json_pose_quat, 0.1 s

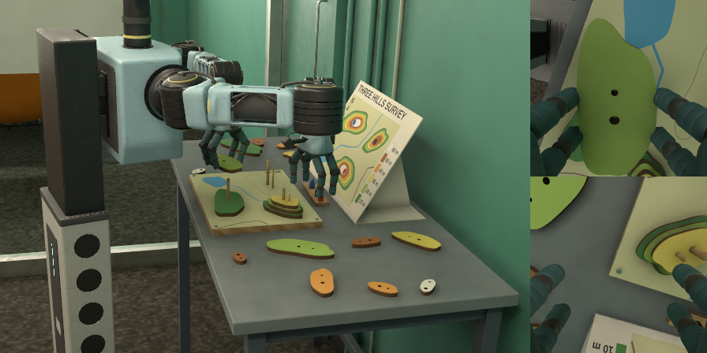R 409 -188 934, -1 1 -100, -11 99 1, 85, tips 19 -50 132, 19 51 131, -19 50 131, -19 -51 131. L 295 62 934, 0 1 -100, 98 19 0, 55, tips 19 34 130, 19 -37 131, -19 -38 131, -19 35 131. Base. Camera -439 -1538 1521, 44 83 -34, 89 -46 3
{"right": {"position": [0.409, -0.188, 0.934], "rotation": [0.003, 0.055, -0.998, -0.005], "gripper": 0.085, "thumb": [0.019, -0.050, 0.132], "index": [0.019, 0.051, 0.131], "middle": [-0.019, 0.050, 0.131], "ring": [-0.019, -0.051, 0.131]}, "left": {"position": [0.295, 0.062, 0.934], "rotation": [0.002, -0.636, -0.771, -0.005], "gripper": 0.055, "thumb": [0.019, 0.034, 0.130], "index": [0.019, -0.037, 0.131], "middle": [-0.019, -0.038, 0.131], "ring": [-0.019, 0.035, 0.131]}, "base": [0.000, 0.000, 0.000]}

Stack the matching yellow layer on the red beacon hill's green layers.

{"right": {"position": [0.466, -0.249, 0.919], "rotation": [0.000, -0.154, -0.988, -0.002], "middle": [-0.019, 0.051, 0.131]}, "left": {"position": [0.279, 0.004, 0.933], "rotation": [-0.001, -0.792, -0.610, 0.001], "gripper": 0.040, "thumb": [0.019, 0.007, 0.122], "index": [0.019, 0.008, 0.114], "middle": [-0.019, 0.007, 0.114], "ring": [-0.019, -0.009, 0.113]}}
